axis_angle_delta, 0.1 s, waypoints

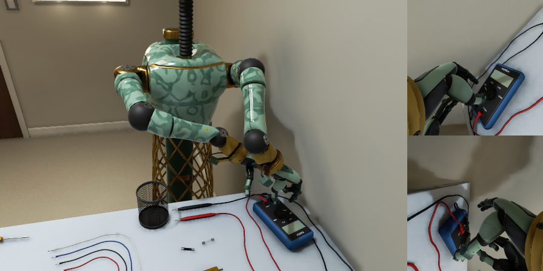R 410 163 64, 68 16 -71, -23 97 0, 81, tips 13 -20 98, 18 98 99, 3 99 100. L 480 179 86, 0 0 -100, -3 -100 0, 16, tips 13 -19 104, 14 -59 105, 5 -37 61. Camera 968 -173 588, -84 22 -49, 24 97 3

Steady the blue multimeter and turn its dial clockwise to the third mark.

right position: 1.6 0.4 -1.7; rotation: 0.34 0.26 0.90 0.6; thumb: 0.0 -0.1 0.0; index: 0.0 0.0 0.0; middle: 0.0 0.0 0.0
left position: -0.1 0.1 -1.7; rotation: -0.80 -0.47 0.37 0.3; gripper: 3.3; thumb: -0.1 1.1 0.1; index: -0.1 -1.2 0.1; middle: 0.0 0.0 0.1
